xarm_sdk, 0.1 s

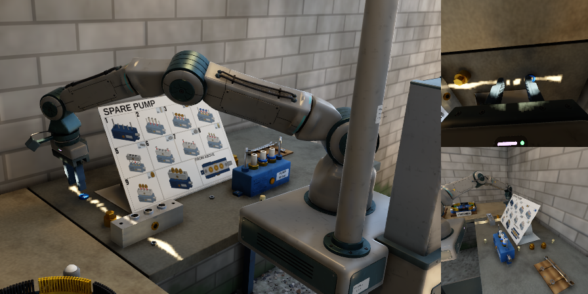R 586 432 74, 2 -15 -99, 99 12 0, 41. Base. Camera -537 845 587, 74 -59 -33, -61 -79 4
arm.set_servo_cartesian([585.6, 432.3, 74.0, 179.7, 8.5, 97.1])
arm.set_gripper_position(318)
base.move(0.0, 0.0, 0.0)

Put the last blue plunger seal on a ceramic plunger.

arm.set_servo_cartesian([624.1, 404.3, 56.9, 179.6, 8.4, 97.2])
base.move(-0.1, 0.0, 0.0)
